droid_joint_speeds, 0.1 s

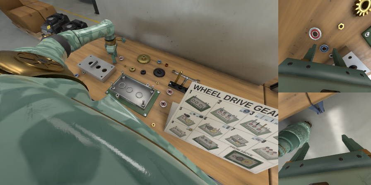R joints 169 38 108 132 30 10 -111, 120 -526 129, 0 -1 -100, 1 -100 1, 110. L joints 44 67 -43 71 105 -99 -25, 438 564 48, -1 0 -100, -79 -61 1, 53. Torso joints 369. Base. Head 40 60. Camera 106 43 539, 38 32 -87, 64 -77 0

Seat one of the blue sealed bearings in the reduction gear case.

[0.01, 0.00, 0.00, 0.01, 0.00, -0.01, 0.00, 0.00, -0.10, 0.01, 0.02, -0.07, -0.04, 0.14, -0.14, 0.52, 0.000, 0.000, 0.000, 0.00, 0.00, 0.00]
